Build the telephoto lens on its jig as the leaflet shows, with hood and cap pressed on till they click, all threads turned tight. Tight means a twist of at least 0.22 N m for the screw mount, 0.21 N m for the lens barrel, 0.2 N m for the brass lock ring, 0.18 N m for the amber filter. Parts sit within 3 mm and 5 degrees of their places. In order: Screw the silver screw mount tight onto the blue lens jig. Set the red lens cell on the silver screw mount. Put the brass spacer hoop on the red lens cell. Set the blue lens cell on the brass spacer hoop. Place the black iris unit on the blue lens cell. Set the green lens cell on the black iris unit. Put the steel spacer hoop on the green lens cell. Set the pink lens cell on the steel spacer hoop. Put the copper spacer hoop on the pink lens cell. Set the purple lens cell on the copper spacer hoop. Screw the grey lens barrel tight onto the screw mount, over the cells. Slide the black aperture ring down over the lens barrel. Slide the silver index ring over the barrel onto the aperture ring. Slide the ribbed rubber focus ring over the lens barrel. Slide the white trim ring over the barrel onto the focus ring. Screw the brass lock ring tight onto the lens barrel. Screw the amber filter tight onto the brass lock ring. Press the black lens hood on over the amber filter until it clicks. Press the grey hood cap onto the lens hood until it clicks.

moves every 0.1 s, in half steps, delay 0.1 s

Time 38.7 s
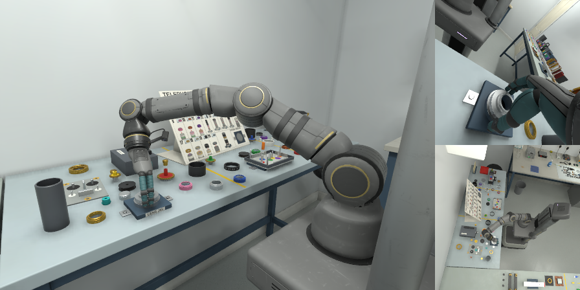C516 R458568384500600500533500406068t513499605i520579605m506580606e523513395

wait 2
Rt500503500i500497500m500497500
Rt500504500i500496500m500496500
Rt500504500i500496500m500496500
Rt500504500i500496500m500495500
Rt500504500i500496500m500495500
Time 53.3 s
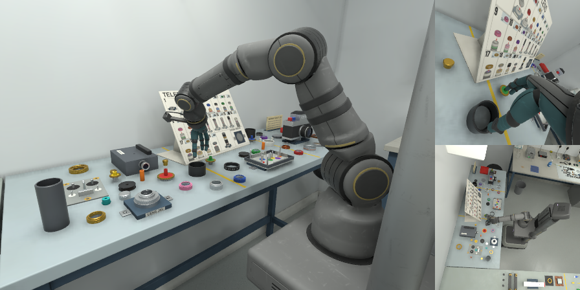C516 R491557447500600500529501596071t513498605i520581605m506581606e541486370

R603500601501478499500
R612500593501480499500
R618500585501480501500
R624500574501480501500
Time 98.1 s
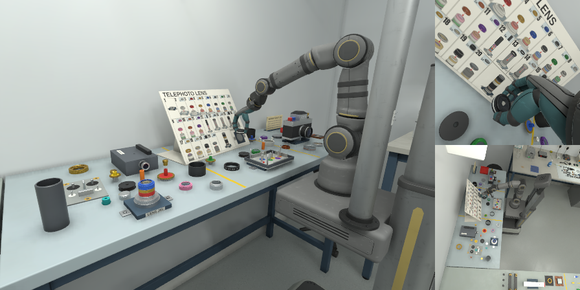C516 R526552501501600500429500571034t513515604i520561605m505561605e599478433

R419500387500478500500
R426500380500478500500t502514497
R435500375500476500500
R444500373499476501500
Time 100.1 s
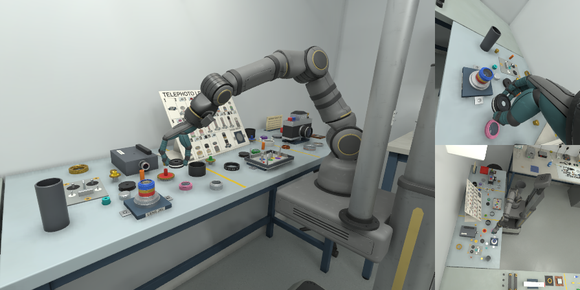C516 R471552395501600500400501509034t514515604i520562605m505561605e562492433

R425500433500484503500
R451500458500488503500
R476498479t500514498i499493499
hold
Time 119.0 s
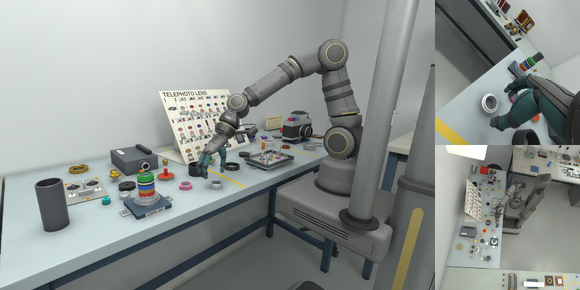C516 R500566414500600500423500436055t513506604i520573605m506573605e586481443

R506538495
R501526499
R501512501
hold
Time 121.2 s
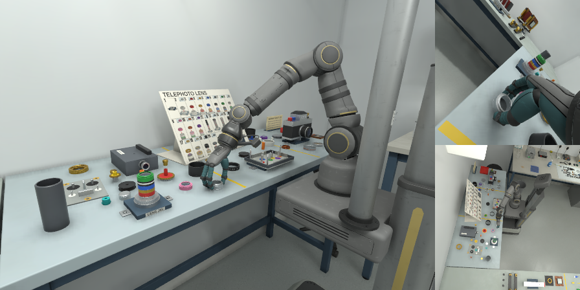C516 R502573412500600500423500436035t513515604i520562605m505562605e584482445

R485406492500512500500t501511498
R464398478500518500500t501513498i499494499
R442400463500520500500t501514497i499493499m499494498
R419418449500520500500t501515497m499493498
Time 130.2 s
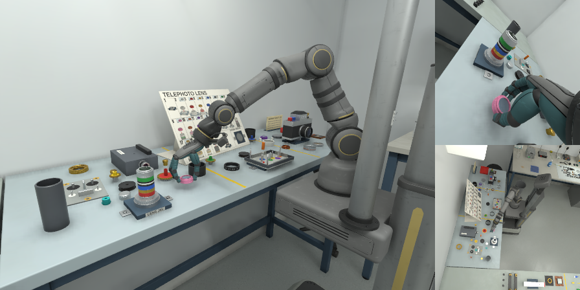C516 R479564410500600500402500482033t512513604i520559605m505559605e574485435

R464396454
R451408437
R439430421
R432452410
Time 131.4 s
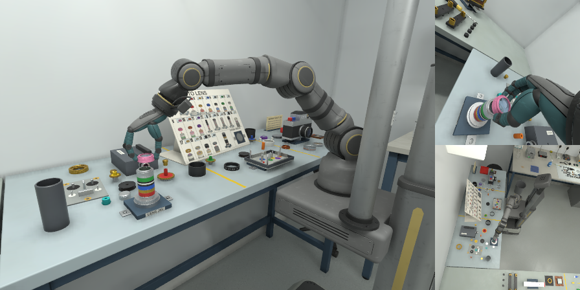C516 R458543384500600500402500482033t512513604i520559605m505559605e556498423

R497510500501500504500
R496522498503500506500
R496526498
R499524501
R500520503
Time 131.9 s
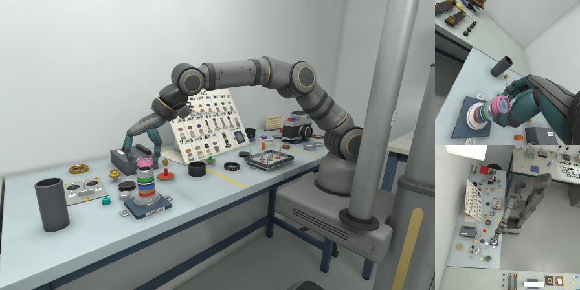C516 R458546384498600501402498482033t512513604i520559605m505559605e556498422

R501518501
hold
hold
hold
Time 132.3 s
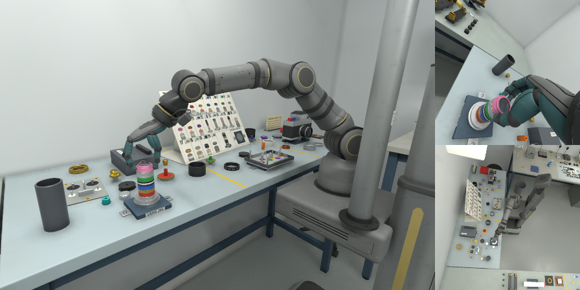C516 R458549384497600501402498482033t512513604i520559605m505559605e556498423

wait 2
R500502503t501507499i499496499m500496499
Rt501500500i500499500m500499500
Rt500499500i500501500m500501500
Rt500499500i500502500m500502500
Rt500499500i500503500m500503500
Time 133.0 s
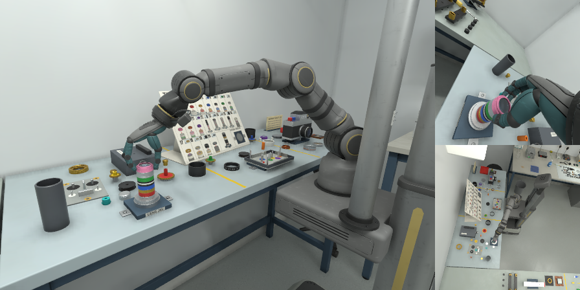C516 R458549384498600501402498482036t512511604i520559605m505560605e556499422

Rt500498500i500503500m500503500
Rt500493500i500511500m500511500
Rt500493500i500511500m500511500
Rt500496500
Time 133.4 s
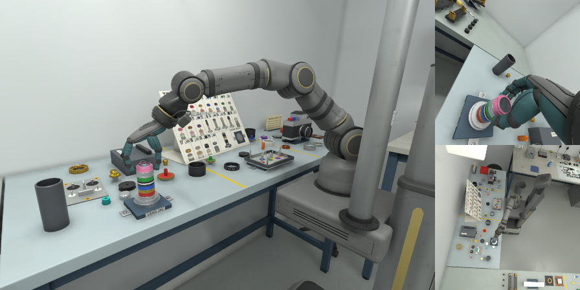C516 R458549384498600501402498482051t512506604i520569605m505569605e556499423

hold
Rt500501500
hold
R503486503
R503464503
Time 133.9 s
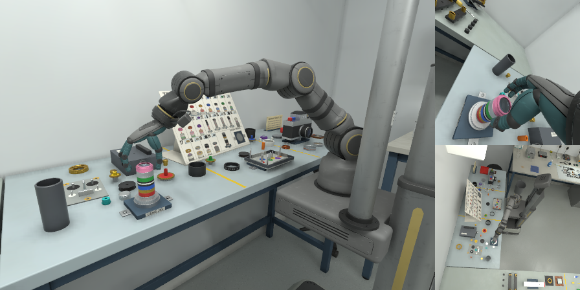C516 R458549384498600501402498482055t512505604i520572605m505573605e556499423

R509454522
R520462552500500500500
R534480585
R544492611
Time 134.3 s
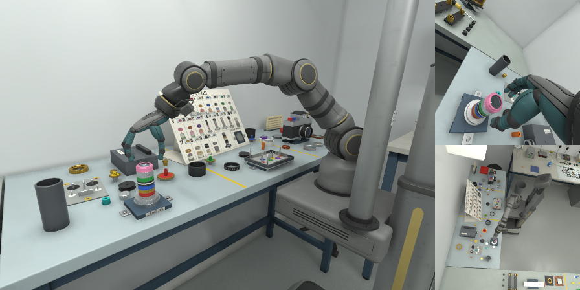C516 R459543388497600501402498482055t512505604i520572605m505573605e558496424

R551498621
R555502626
R556506627
R558506626
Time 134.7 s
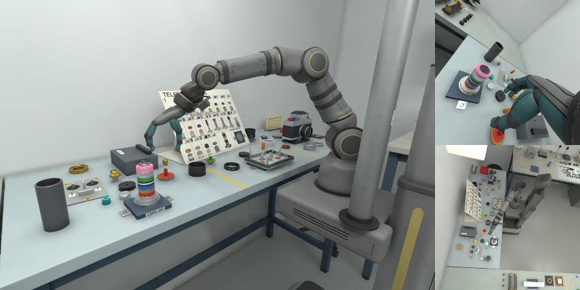C516 R469543410497600501402497482055t512505604i520572605m505573605e571486435

R560508626500498497500
R562508625
R565508622
R566506621
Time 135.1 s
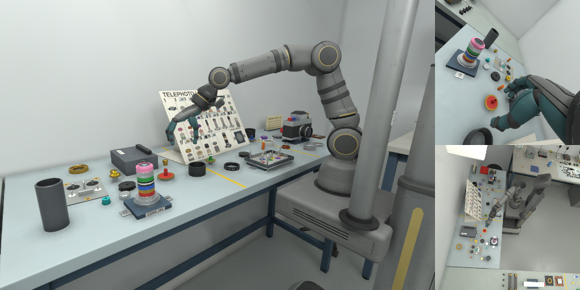C516 R477545429498600501402498481055t512505604i520573605m505573605e579483439

R569506621
R569508621
R572508618
R574508617499500499500
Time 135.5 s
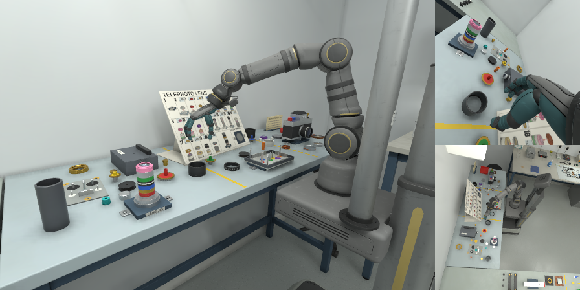C516 R489546448498600501402498481055t512505604i520573605m505573605e588480440

R578508616
R578508613499502499500
R582510612
R584510607500504500500
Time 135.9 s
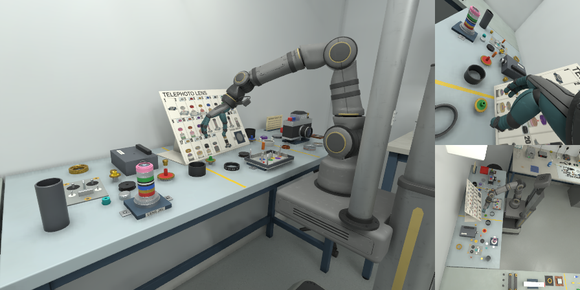C516 R501547467498600500402499482055t512505604i520573605m505573605e593479439

R587510608500504500500
R590510605501506499500
R594512601500508497500
R599512597500510497500
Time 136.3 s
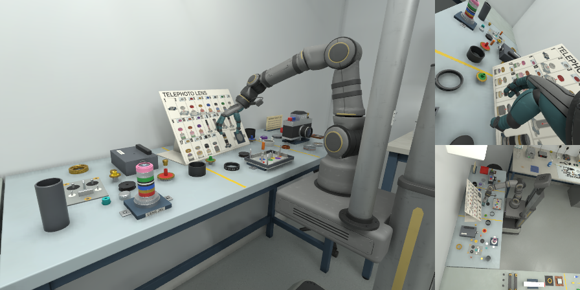C516 R518550487499600500401499485055t512505604i520573605m505573605e596479441

R603514590499512499500
R608514586500514500500
R612516579500516500500
R615516574500520500500
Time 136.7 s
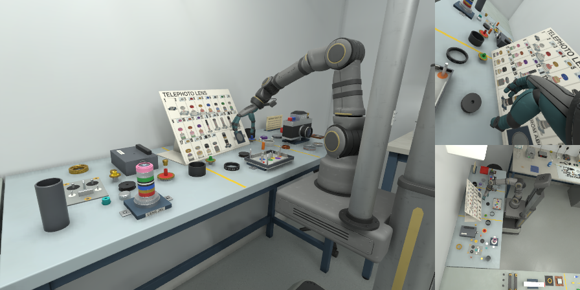C516 R535552501499600500400499493055t512505604i520573605m505573605e598479442

R619518565499522499500
R622520560500526497500
R625522551500528497500
R627524544500530497500
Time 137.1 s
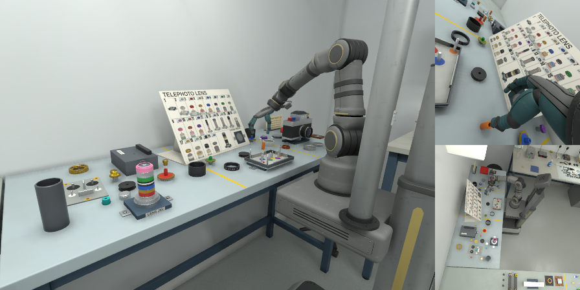C516 R553555511499600500400499505055t512505604i520573605m505573605e600479443

R627526539499532499500
R626528532499532499500
R618534525500532500500
R601540519500528500500
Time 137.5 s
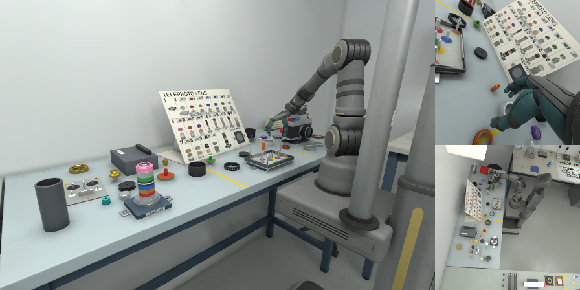C516 R574559517499600500403499523055t512505604i520573605m505573605e603479444

R573538512499522499500
R541526506
hold
R504502502501502499500
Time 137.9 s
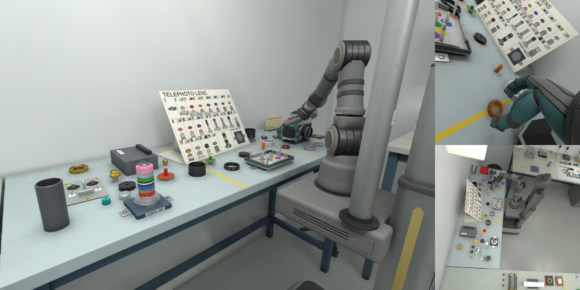C516 R586565519499600499406500534055t512505604i520573605m505573605e605479445

R500500500
hold
hold
R494520508
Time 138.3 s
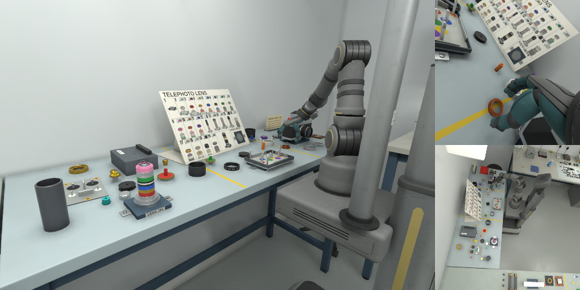C516 R586565519500600500406500534055t512505604i520573605m505573605e605479445

R489538515
R489548515
R494544511
R497534506e509506522
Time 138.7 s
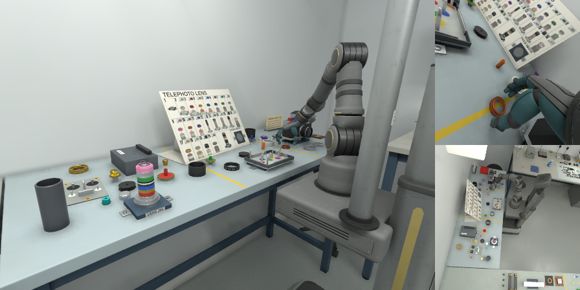C516 R585571520500600500406500534055t512505604i520573605m505573605e605480449

R499524501
hold
hold
Rt501500500
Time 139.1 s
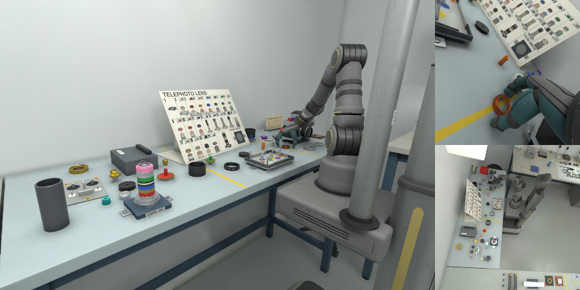C516 R584574521500600500406500534055t512505604i520573605m505573605e606481452

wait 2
Rt501506500i500495500m500495500
hold
Ri500495500
Rt500506500i500495500m500495500
Ri500495500m500495500
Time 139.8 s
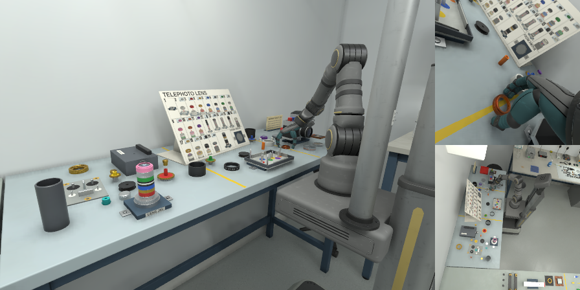C516 R584574521500600500406500534049t512508604i520569605m505569605e606481452

Rt500506500i499495500
Ri499495500m500496500
Ri499495500m500496500
Rt500505500i500495500m500496500
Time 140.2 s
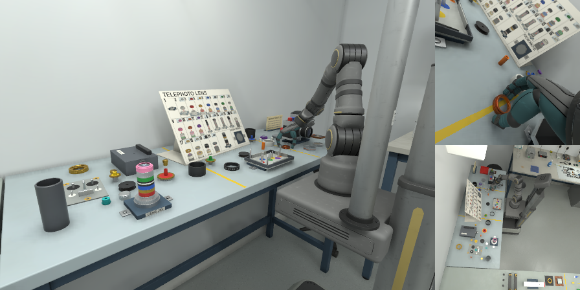C516 R584574521500600500406500534042t512511604i520567605m505564605e606481452

Ri500495500m500496500
Rt500505500i500495500m500496500
Rt501500500i500495500m500501500
Ri500494500
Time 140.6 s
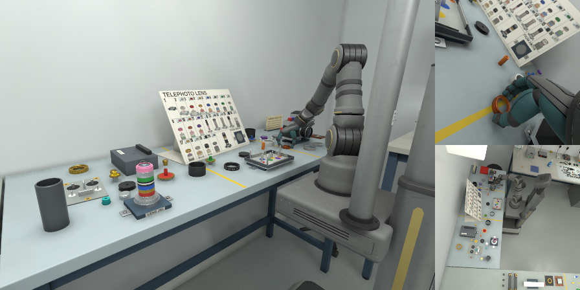C516 R584574521500600500406500534037t512512604i520563606m505560605e606481452

Ri500494500
Ri500494500
Rt500501500i500493499
Ri500492499
Rt500502500i499497499
Rt500508499i499496499m500497499
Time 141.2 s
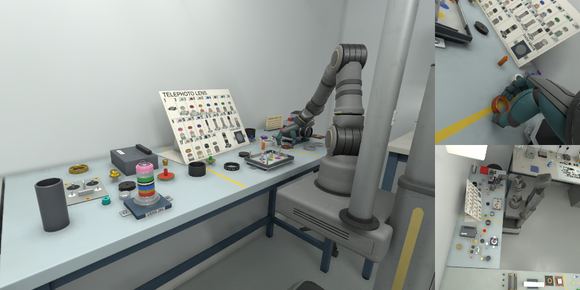C516 R584574521499600500406499534037t513512604i521560606m505562605e606481452

Rt501513499i499494499m500495499
Rt501515498i499491499m500494499
Ri499491498m500495499
R501494501t501514498i498490498m500493499
